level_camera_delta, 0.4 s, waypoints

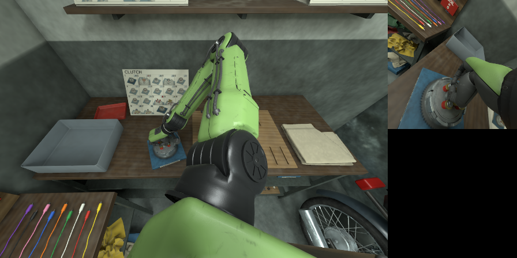R -174 582 348, -1 100 9, -100 -1 -6, 0, tips 17 35 106, 19 55 108, 7 45 63, -10 43 56. Base. Head -66 52. Camera 679, 0 79 61, 100 0 0

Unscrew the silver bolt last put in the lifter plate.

R501500500502497500504t500497500i499503500m500500500r500500500 B500500500
